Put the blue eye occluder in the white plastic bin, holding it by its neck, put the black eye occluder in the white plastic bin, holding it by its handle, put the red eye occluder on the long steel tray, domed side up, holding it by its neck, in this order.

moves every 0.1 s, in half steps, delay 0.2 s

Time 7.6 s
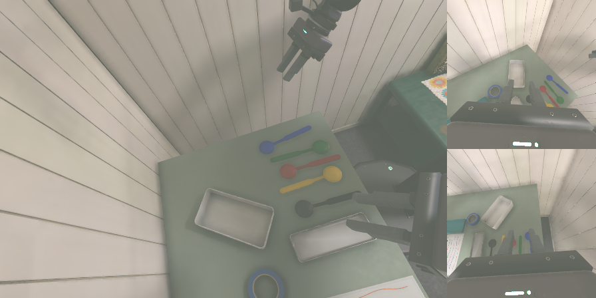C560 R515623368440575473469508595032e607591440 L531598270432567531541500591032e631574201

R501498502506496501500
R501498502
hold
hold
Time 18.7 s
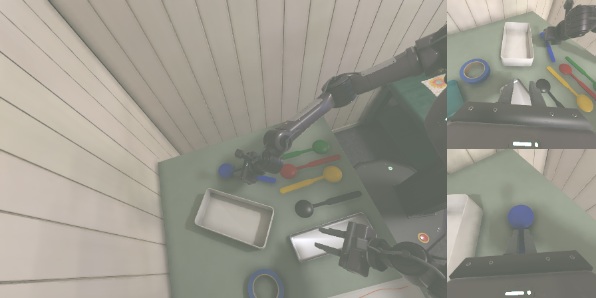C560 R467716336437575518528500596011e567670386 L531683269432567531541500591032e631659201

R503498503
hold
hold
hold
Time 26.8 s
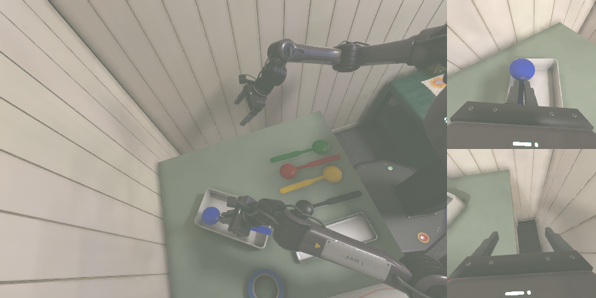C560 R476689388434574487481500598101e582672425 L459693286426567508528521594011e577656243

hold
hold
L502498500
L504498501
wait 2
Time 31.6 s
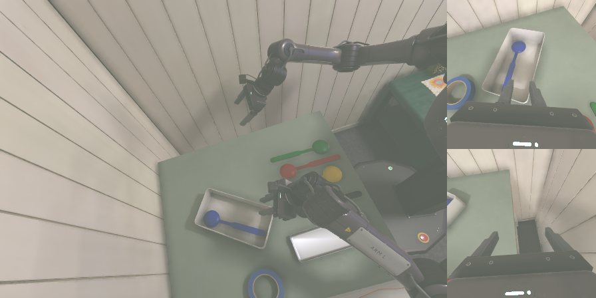C560 R476689388434574487481500598101e582672425 L494693295434575497510513599033e583668241

L551506502502492492500e486418482
L552504504502492492500e488428489
L572504510504490493503e488408497
L595506514506488491504e488388506
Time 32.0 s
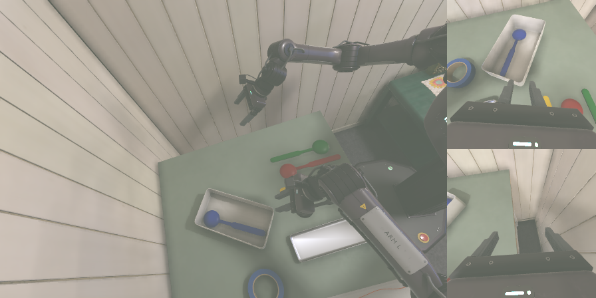C560 R476689388434574487481500598101e583671425 L506694297437577494504511599033e580648234

L607506515506486491500e494388517
L612508514507484489506e495406532
L611506515507484489500e495422540
L609506517507484489500e496432544
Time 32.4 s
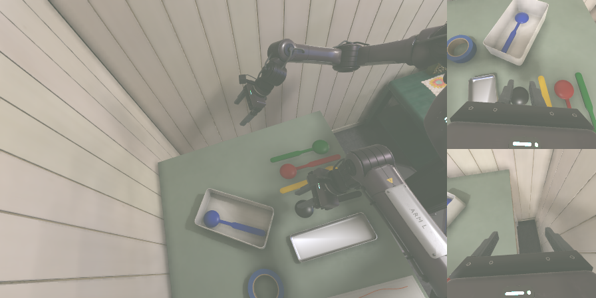C560 R476689388434574487481500598101e583672425 L525695300442581492496507600033e578626235

L605512516506486491500e498434553
L601518517506486491503e500436562
L581530513506488491500e500452562
L555544509506492493500e498474553
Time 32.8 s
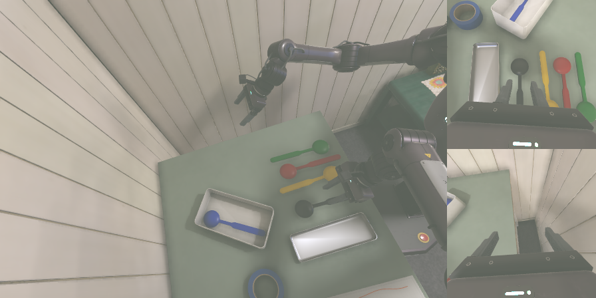C560 R476689388434574487481500598101e582672425 L548697303448585489484503599039e577609245

L528544504503496497500e498484545
L508536500500498498500e499488533
L500520500e499494514
Le500500502
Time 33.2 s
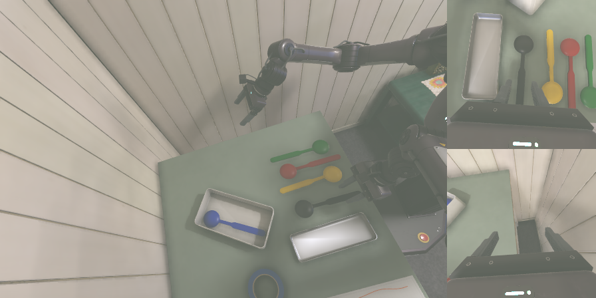C560 R476689388434574487481500598101e582672425 L561705305452587488477501597042e577601257

hold
hold
L502500499
hold
L500506498
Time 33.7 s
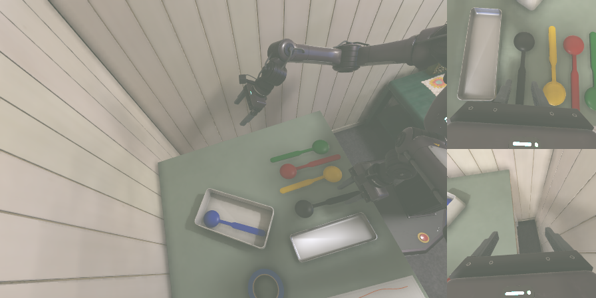C560 R476689388434574487481500598101e582672425 L560708305453587488477501597042e577600260

L497516497
L493526496502500500500
L490530498
L491530496
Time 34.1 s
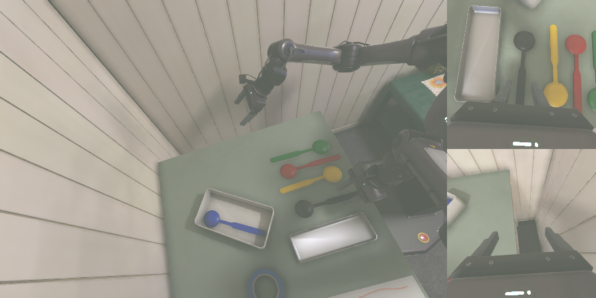C560 R476689388434574487481500598101e582672425 L560711305453587488477501597042e576601260

L493526496
L495520497
L498514500
L500508498
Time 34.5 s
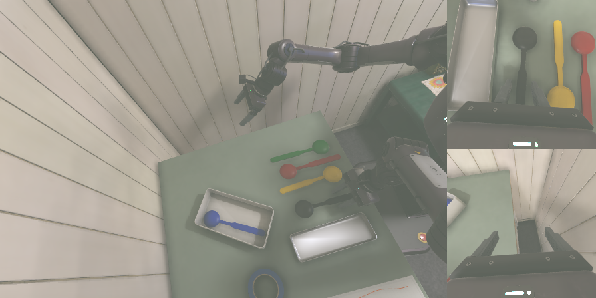C560 R476689388434574487481500598101e582672425 L557717304453587489477500597042e574606260

L500502498
L500502498500500500460
L500502498500500500460
L500502498500500500460
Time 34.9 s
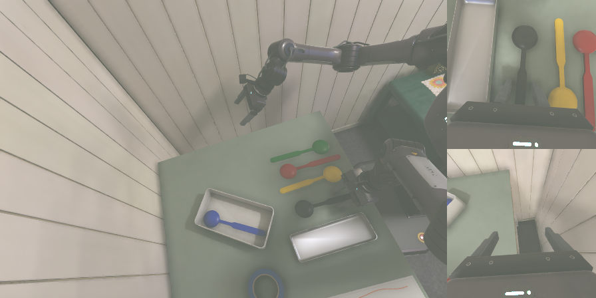C560 R476689388434574487481500598101e582672425 L557718304453587489477500597042e574608260

hold
L500502498500500500467
hold
L500500498
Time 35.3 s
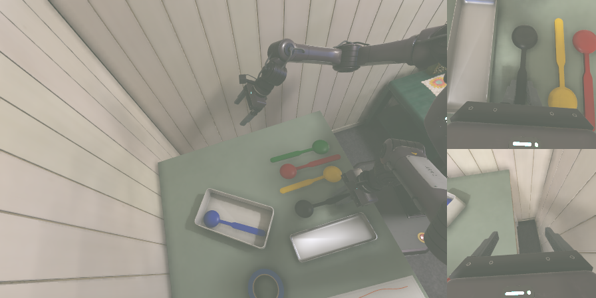C560 R476689388434574487481500598101e582672425 L557718304453587489477500597021e574608260

L500486498
L502468499e510474490
L502452499e516464485
L502444499e519464480
L502450499e519470482
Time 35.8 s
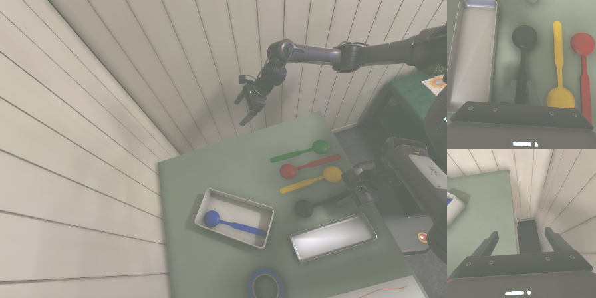C560 R475689388434574487481500598101e582672425 L556715304453588489477500597021e575605259

L502460499e516476485
L502476499
hold
hold
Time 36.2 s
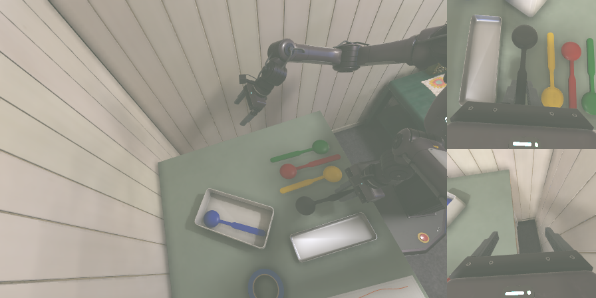C560 R476689388434574487481500598101e582672425 L557705304453588489477500597021e579598256

hold
hold
hold
L500500500
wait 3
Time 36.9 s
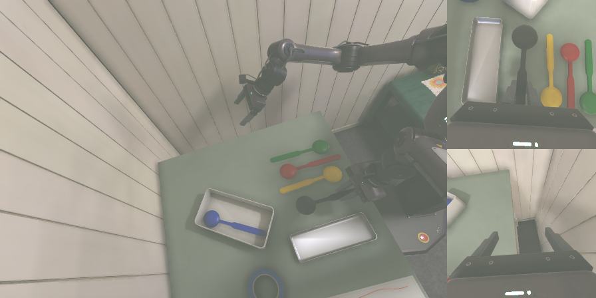C560 R476689388434574487481500598101e582672425 L556704304453587489477500597021e579597256

L491480496500502500500
L477460495500506500500
L457448490502512500500
L438444486502516500500
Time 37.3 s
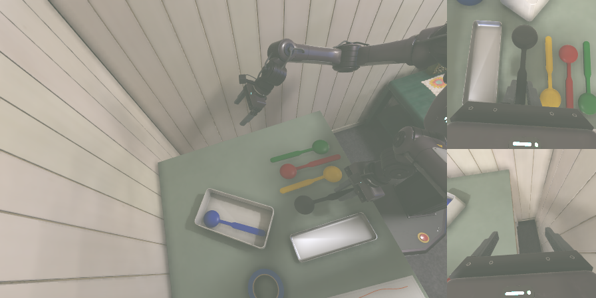C560 R476689388434574487481500598101e582672425 L555701304453588489478500598021e580597254

L420452483500518500500
L409468483500522500500e518502459
L404482482500524502500
L402492481501524502500
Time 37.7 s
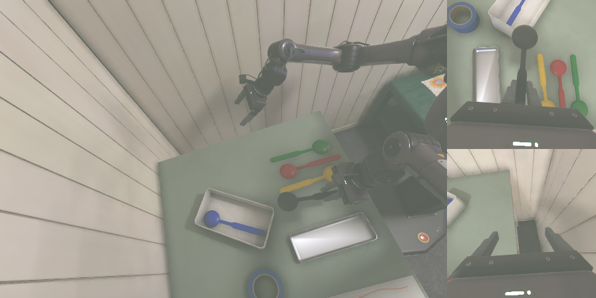C560 R476689388434574487481500598101e582672425 L539691301453588496491500600021e586594242

L404498482502524500500
L404500480500524502500e491520496
L404498482500524502500e486518507
L406498482501524502500e481522512
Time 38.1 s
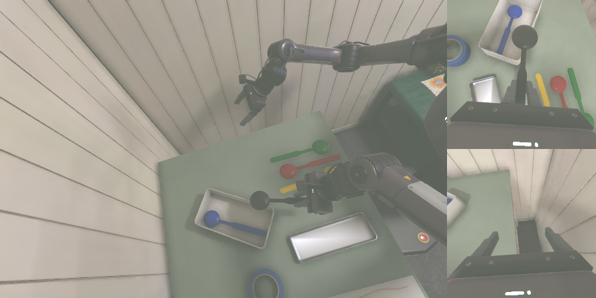C560 R476689388434574487481500598101e583672425 L517689297452588505509500600021e587597236

L408500483501524502500
L413502484500522500500
L426506485500518500500
L439506490500516502500e472538522
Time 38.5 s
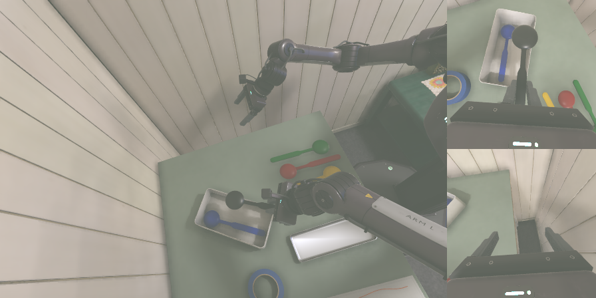C560 R476689388434574487481500598101e582672425 L496690293454588513527500596020e584601238

L455508492500512502500e476538517
L469508493502508500500e481526518
L486504497e489514514
L499500498500502502500
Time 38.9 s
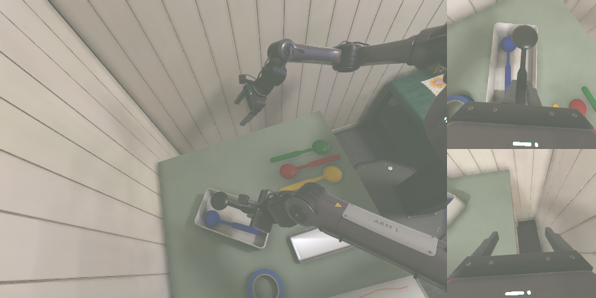C560 R476689388434574487481500598101e583672425 L483692291455588518537500593020e579608243

hold
hold
L487508505
L473522512
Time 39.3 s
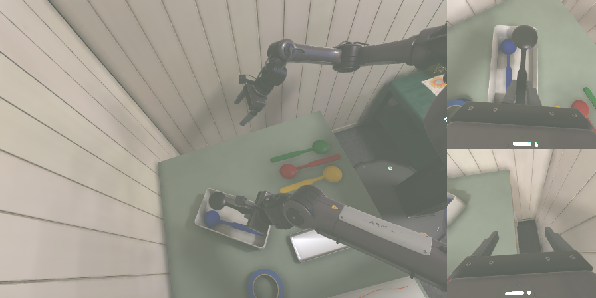C560 R476689388434574487481500598101e583672425 L481692290455587519539500592020e578609244

L470540516
L475552513
L487560505e480554524
L498560500e485554513
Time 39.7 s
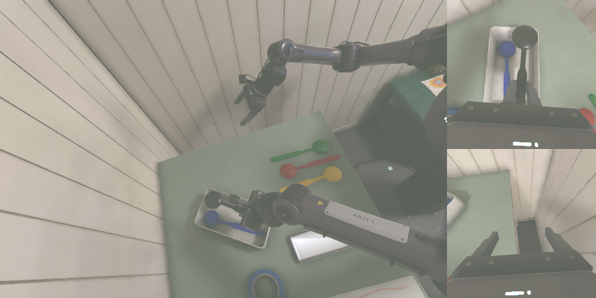C560 R475689388434574487481500598101e582672425 L475699293456588519539500592020e574613249

L505552497e490544508
L504540499500500500500
L502528499
L502518500500500500512
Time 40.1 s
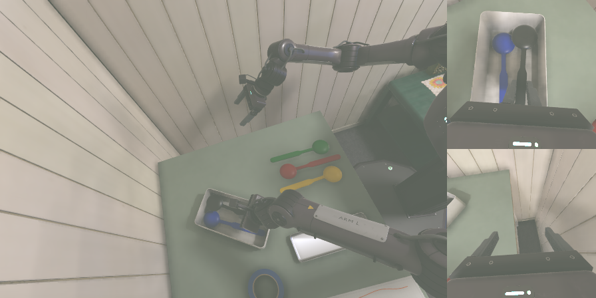C560 R476689388434574487481500598101e583672425 L474711293455587519539500592020e572623252

L502508499
hold
hold
hold
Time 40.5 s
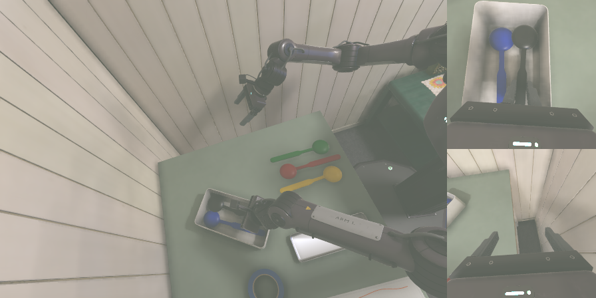C560 R476689388434574487481500598101e583672425 L474715294456588519539500592020e571626253

hold
hold
hold
L504476499
L504452499
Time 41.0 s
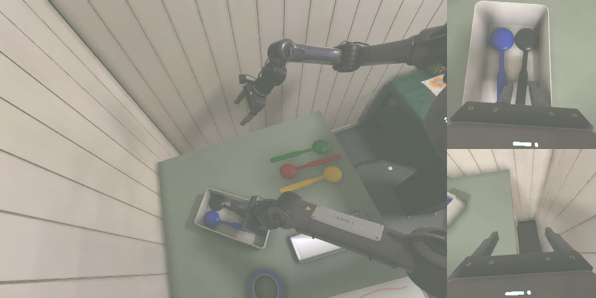C560 R476689388434574487481500598101e583672425 L474715294456588519539500592032e571626253

L504428499
L510416502500498500500
L527418516500492500500
L550436532500486500500
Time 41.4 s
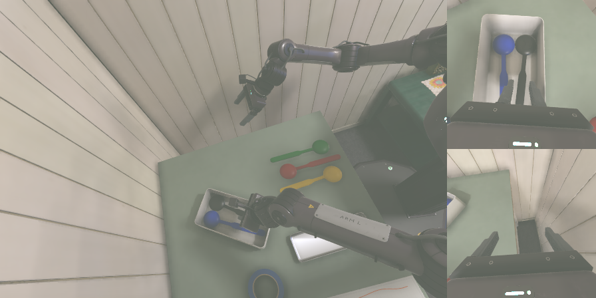C560 R476689388434574487481500598101e583672425 L474706294455587519539500592032e572621251

L568466544500482500500
L578492553501478502500
L582504556501478502500
L582506556500478500500e497490520
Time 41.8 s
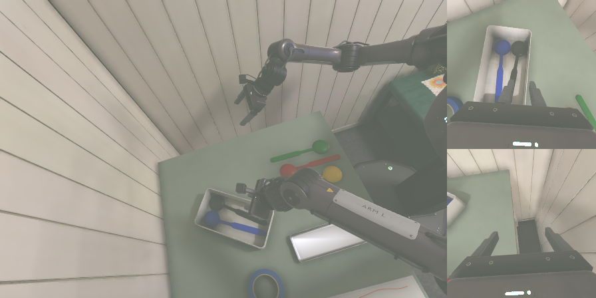C560 R476689388434574487481500598101e583672425 L484692300453587515530500596032e575611248

L582508556500478500500e493492531
L582508556500478502500e492494535
L584508554500476502500e489498547
L584508554500476502500e487502557
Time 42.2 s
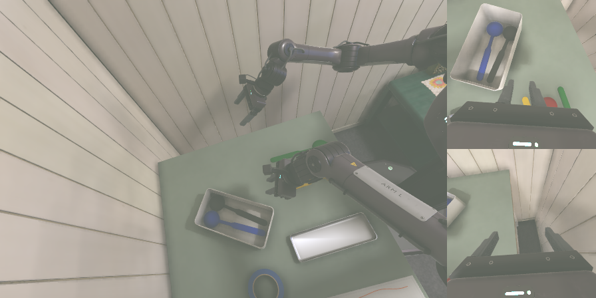C560 R476689388434574487481500598101e582672425 L501694313450586507513500599032e575609250

L582508554500478502500e488502563
L582508554500478500500e491498574
L578514553500478500500e502484589
L571522549500478502500e512474597
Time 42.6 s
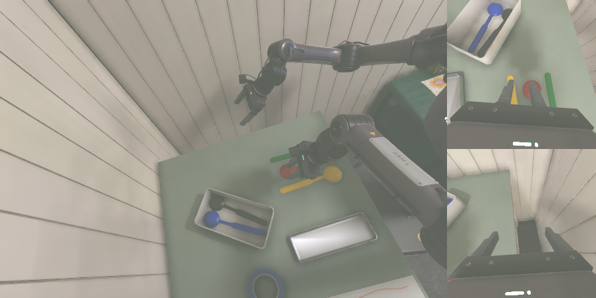C560 R476689388434574487481500598101e582671425 L519696326448585498495500600032e573608262

L551534536500482502500e508496582
L530542523500488500500e500520555
L510542510500494500500
L498532501
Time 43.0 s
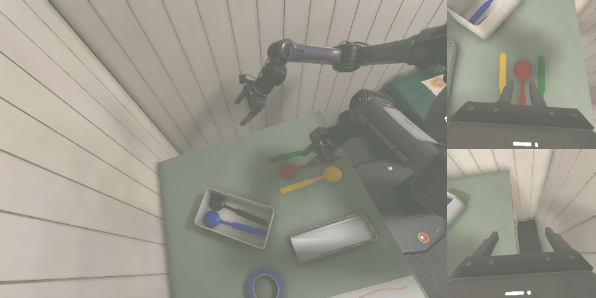C560 R476689389434574487481500598101e582672425 L534701337448585489480500598032e574605281

L498516500502498500500
L502504499
hold
hold
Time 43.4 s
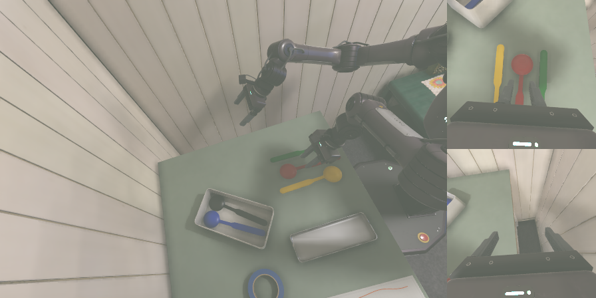C560 R475689388434574487481500598101e582672424 L534708338449585488477500597032e573610285

L497510497
L491524496
L489530495
L491530496500502500500
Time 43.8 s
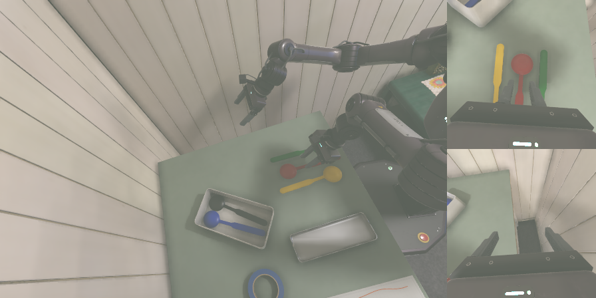C560 R476689388434574487481500598101e582672425 L534709338449585488476500597032e573610285

L493526496
L495522497
L495516497
L497510497
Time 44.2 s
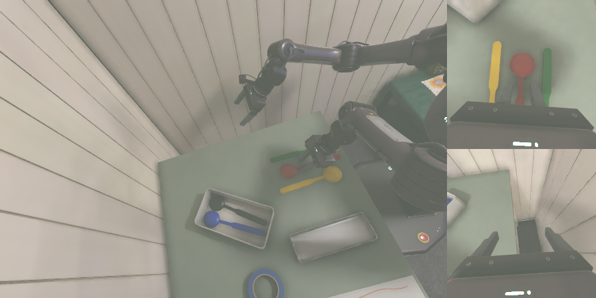C560 R476689388434574487481500598101e582672425 L531716338449585488477500597032e572614286

hold
hold
L500500498500500500467
hold
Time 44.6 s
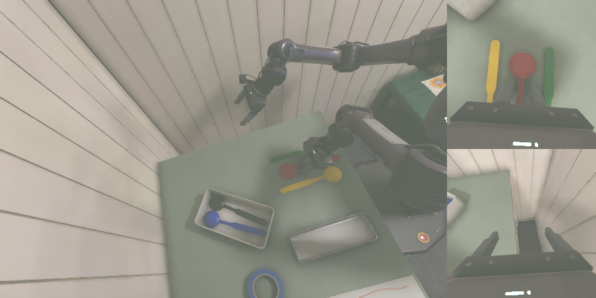C560 R476689388434574487481500598101e582672425 L530718337449585488477500597032e572616286

hold
hold
hold
hold
L502498499
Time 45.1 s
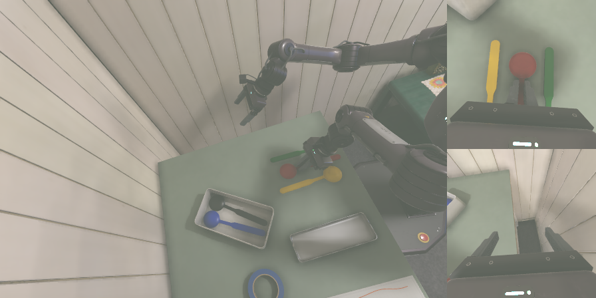C560 R476689388434574487481500598101e582672425 L530718337449585488477500597011e572616286

L502484499
L502464499
L503450497
L502446499
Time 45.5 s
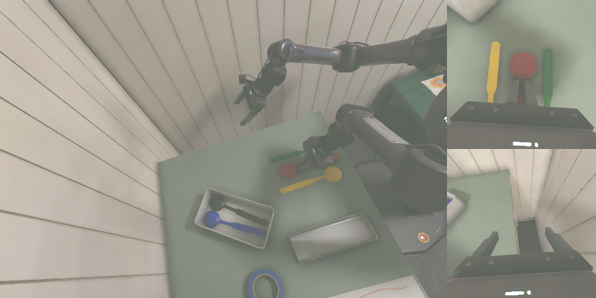C560 R475689388434574487481500598101e582672425 L530716337449585488477500597010e572615286

L502450499
L502460499
L502476499
hold
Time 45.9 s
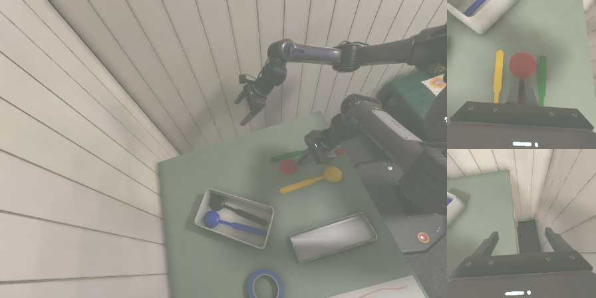C560 R476689388434574487481500598101e582672425 L530705337449585488477500597010e573609283

hold
hold
L505488481e503486488
L509476459
L513470435
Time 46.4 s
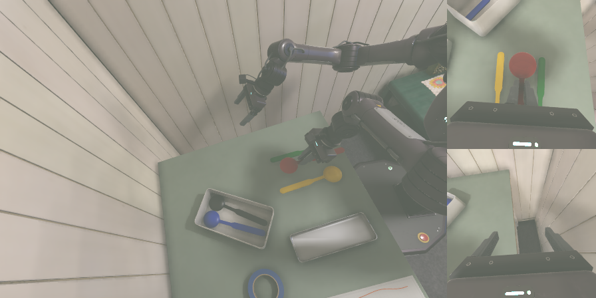C560 R476689388434574487481500598101e582672425 L530704337449585488477500597010e574608282

L515474415
L518482404
L521492400
L519496400
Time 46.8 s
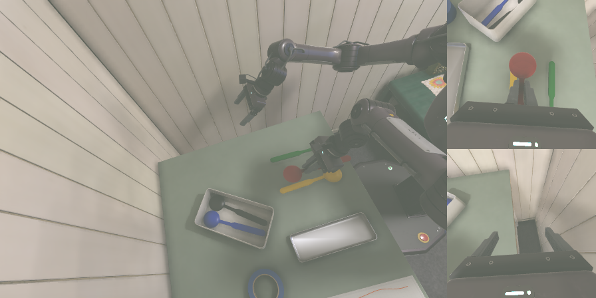C560 R476689388434574487481500598101e582672425 L532698324448585488477500597010e575602269

L520500398e530490415
L520500398
L519500400
L518504404
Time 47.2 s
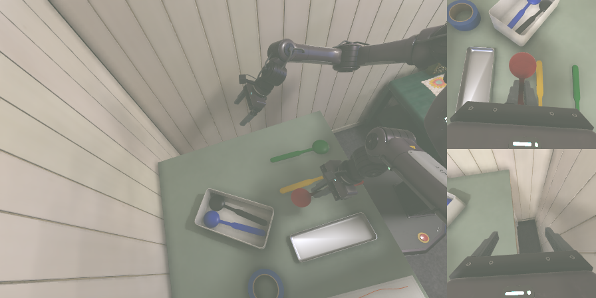C560 R476689388434574487481500598101e582672425 L536697302448585488477500597010e580599249

L519512408
L516520424
L512528441e531544437
L509528461e520554451
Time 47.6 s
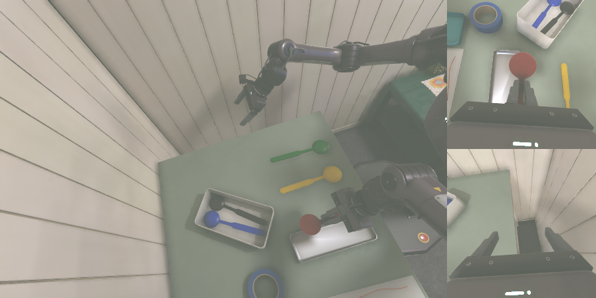C560 R476689388434574487481500598101e582672425 L540699281449585488477500597010e591601228

L506524475e512548466
L505514487e506526483
Le501510494
hold
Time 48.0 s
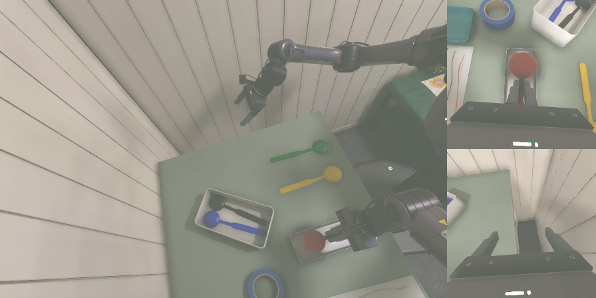C560 R476689388434574487481500598101e582672425 L542705271449585488477500597010e597611217

hold
hold
hold
L488508497
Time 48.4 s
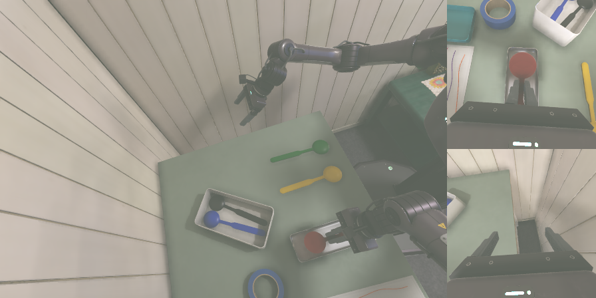C560 R476689388434574487481500598101e582672425 L542705271449585488477500597010e597612216

L475516494
L473528494
L481534495500502502500
L490534498e490530500
